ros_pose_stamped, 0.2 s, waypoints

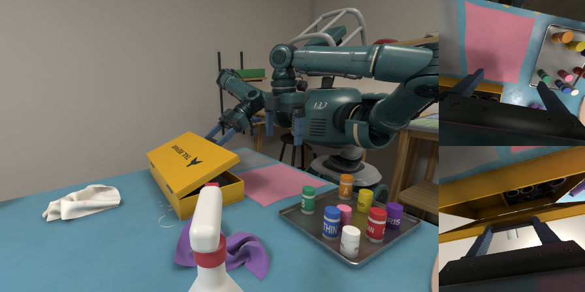R 510 -24 137, 84 5 -55, -6 100 0, 80. L 380 171 170, 0 0 -100, 0 100 0, 110. Base. Camera 792 668 338, -38 -88 -29, -91 41 -6
right_pose: {position: {x: 0.5100, y: -0.0236, z: 0.1374}, orientation: {x: -0.025, y: 0.879, z: 0.014, w: 0.476}}
right_gripper: {position: 0.0799}
left_pose: {position: {x: 0.3797, y: 0.1711, z: 0.1704}, orientation: {x: -0.001, y: 1.000, z: 0.000, w: 0.001}}
left_gripper: {position: 0.1100}
base: {forward: 0.0000, left: 0.0000, turn_left: 0.000}

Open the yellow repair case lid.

right_pose: {position: {x: 0.5219, y: -0.0231, z: 0.1598}, orientation: {x: -0.025, y: 0.875, z: 0.013, w: 0.483}}
right_gripper: {position: 0.0749}
left_pose: {position: {x: 0.3801, y: 0.1710, z: 0.1703}, orientation: {x: -0.001, y: 1.000, z: 0.000, w: 0.001}}
base: {forward: 0.0001, left: 0.0000, turn_left: 0.000}
